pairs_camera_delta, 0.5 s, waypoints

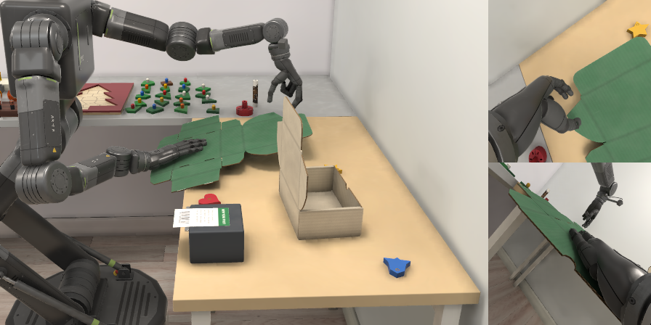R -181 26 1723, 59 58 56, 61 -78 17, 30, tips 56 104 74, 27 144 96, 4 154 101, -18 146 97, -40 123 85. L 113 -187 1784, -40 89 22, -91 -36 -21, 52, tips 15 -13 124, 24 -80 125, 6 -80 125, -10 -40 66, -22 -39 60. Base. Camera 1455, 1 -92 -40

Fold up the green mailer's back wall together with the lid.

R: position x=+1 y=+2 z=+0 rotation rx=-0.3 ry=+0.0 rz=+0.3 grip=-1 thumb thumb_x=+1 thumb_y=-1 thumb_z=+1 index index_x=+0 index_y=+0 index_z=+1 middle middle_x=+1 middle_y=-2 middle_z=+2 ring ring_x=+0 ring_y=-1 ring_z=+1 little little_x=+0 little_y=+0 little_z=+1 | L: position x=-4 y=+23 z=+8 rotation rx=+0.0 ry=+0.4 rz=+0.2 grip=+1 thumb thumb_x=+0 thumb_y=+0 thumb_z=+0 index index_x=+0 index_y=+0 index_z=+0 middle middle_x=+0 middle_y=+0 middle_z=+0 ring ring_x=+0 ring_y=+0 ring_z=+0 little little_x=+0 little_y=+0 little_z=+0 | base forward=+0 left=+0 turn_left=+0.0
